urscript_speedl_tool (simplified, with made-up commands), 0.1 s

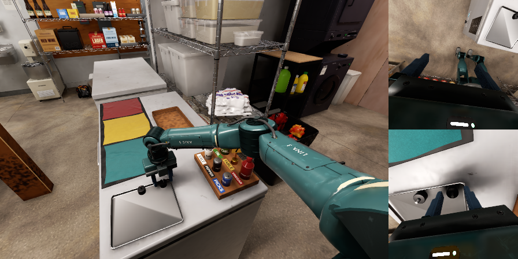R -121 536 412, 0 100 1, 91 -1 41, 50. L -408 223 64, 0 100 1, 91 -1 41, 110. Base. Head -24 36. Camera 1407, 0 58 81, 100 0 0

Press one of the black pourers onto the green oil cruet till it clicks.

right: speedl(in_tool([0.000, 0.000, 0.022, 0.00, 0.00, 0.00]), a=5)
right: rq_move(154)
left: speedl(in_tool([0.000, 0.000, 0.000, 0.00, 0.00, 0.00]), a=5)
left: rq_move(0)
set_base([0.000, 0.000, 0.00])
set_head([0.00, 0.00])
